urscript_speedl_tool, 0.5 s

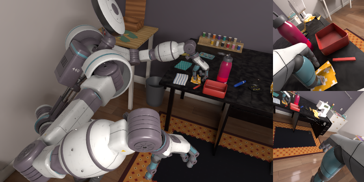R 131 609 473, 0 100 0, 90 0 43, 119, tips 21 -14 152, 30 130 154, 6 130 155. L 508 872 1477, -2 100 1, -95 -2 31, 20, tips 21 -30 153, 22 -87 155, 9 -55 93. Base. Camera 1643, 3 56 83, 100 -5 0

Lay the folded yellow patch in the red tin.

speedl(in_tool([0.000, 0.000, 0.000, 0.00, 0.00, 0.00]), a=5) # right
rq_move(0) # right
set_thumb([0.000, 0.000, 0.000]) # right
set_index([0.000, 0.000, 0.000]) # right
set_middle([0.000, 0.000, 0.000]) # right
speedl(in_tool([-0.001, -0.005, -0.003, 0.00, 0.00, 0.00]), a=5) # left
rq_move(228) # left
set_thumb([0.000, -0.012, 0.000]) # left
set_index([0.003, 0.012, 0.000]) # left
set_middle([0.000, 0.000, 0.000]) # left
set_base([0.000, 0.000, 0.000])
